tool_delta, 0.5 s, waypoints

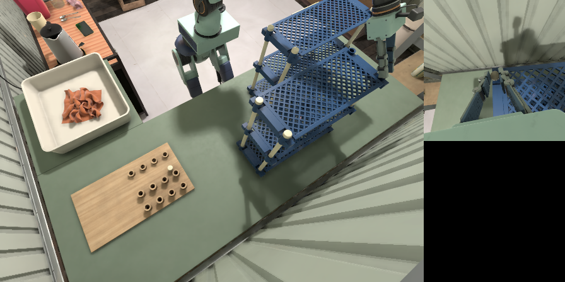R 592 535 510, 43 76 -48, -75 0 -66, 23. Base. Camera 1738, 1 91 41, 100 -1 0

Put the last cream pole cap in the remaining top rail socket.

R499500502500499500515 B500500500
